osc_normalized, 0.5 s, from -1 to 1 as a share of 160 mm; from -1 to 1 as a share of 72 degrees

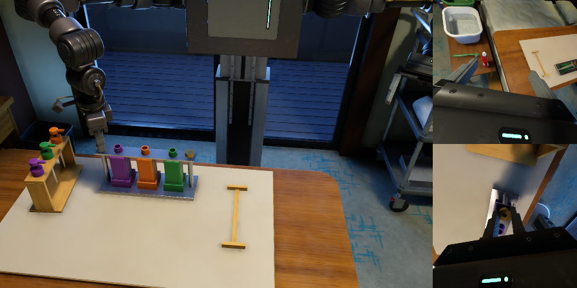R 482 -364 159, 0 0 -100, -87 -49 0, 24. L 480 428 346, 69 -34 -64, -42 -91 3, 110. Base. Camera 1289 56 820, -79 -9 -61, -12 99 1

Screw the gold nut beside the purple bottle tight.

[0.000, -0.002, -0.002, 0.005, -0.002, -0.794, 0.70, 0.000, 0.000, 0.000, 0.000, 0.000, 0.000, -1.00, 0.000, 0.000, 0.000]
